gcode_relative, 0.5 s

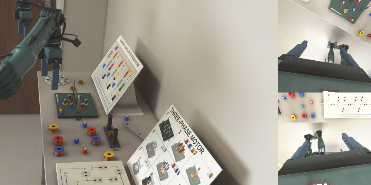R 401 -252 369, -1 -1 -100, 1 -100 1, 110. L 448 348 333, 0 0 -100, 0 -100 0, 110. Base. Camera 55 -1435 896, 47 79 -41, 88 -45 13

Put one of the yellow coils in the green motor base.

M100 (base) 52.6 85.5 -3.1
